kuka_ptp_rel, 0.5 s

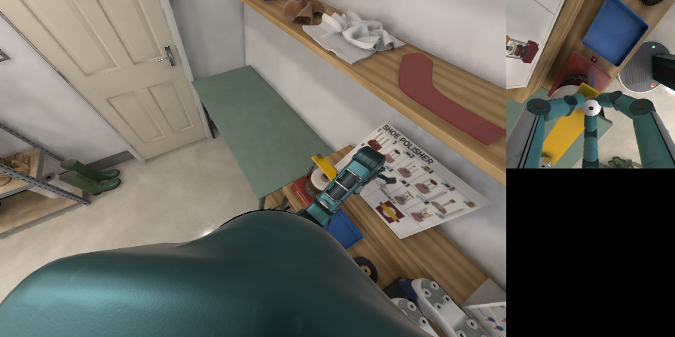R joints 32 28 101 -8 -89 -171, 486 -267 305, 0 0 -100, -73 68 0, 21, tips 0 -18 152, 17 10 152, -16 9 152. Torso joints 830. Camera 95 19 929, 49 14 -86, 27 -96 0

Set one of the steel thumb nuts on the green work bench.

PTP_REL {A1 -8.00, A2 2.88, A3 7.20, A4 -3.80, A5 -10.87, A6 2.97}
GRIP(5.9)
